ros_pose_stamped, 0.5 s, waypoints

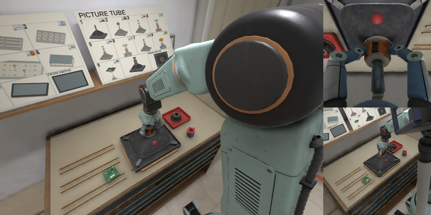R 436 -6 155, 23 1 -97, 49 86 12, 47, tips 0 -30 146, 27 16 146, -28 17 146. Base. Camera 47 165 662, 63 -40 -67, -54 -84 0
pose: {position: {x: 0.4357, y: -0.0057, z: 0.1547}, orientation: {x: 0.260, y: 0.959, z: 0.033, w: 0.109}}
gripper: {position: 0.0472}
thumb: {thumb_x: 0.0000, thumb_y: -0.0304, thumb_z: 0.1461}
index: {index_x: 0.0272, index_y: 0.0165, index_z: 0.1459}
middle: {middle_x: -0.0280, middle_y: 0.0166, middle_z: 0.1464}
base: {forward: 0.0000, left: 0.0000, turn_left: 0.000}

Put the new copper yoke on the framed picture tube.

pose: {position: {x: 0.4352, y: -0.0056, z: 0.1533}, orientation: {x: 0.261, y: 0.959, z: 0.033, w: 0.109}}
gripper: {position: 0.0326}
thumb: {thumb_x: 0.0000, thumb_y: -0.0221, thumb_z: 0.1436}
index: {index_x: 0.0173, index_y: 0.0112, index_z: 0.1425}
middle: {middle_x: -0.0169, middle_y: 0.0110, middle_z: 0.1429}
base: {forward: -0.0001, left: 0.0000, turn_left: 0.000}
